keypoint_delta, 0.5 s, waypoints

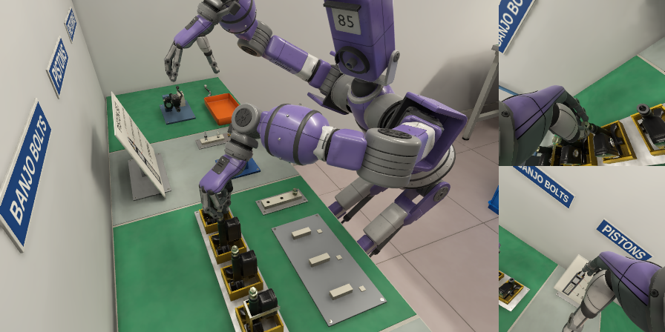R -159 309 844, 0 100 0, -94 0 -35, 96, tips 15 -12 123, 21 106 124, 4 106 125, -13 107 122. L -90 538 556, 7 98 -16, 81 4 59, 6, tips 15 -37 125, 23 -60 125, 6 -55 125, -10 -43 55. Base. Camera 1491, -2 59 80, 100 4 0

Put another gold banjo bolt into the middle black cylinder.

R500500500 L502505501492501494499501504t502486496i498510496m500501500r500500500 B500500500
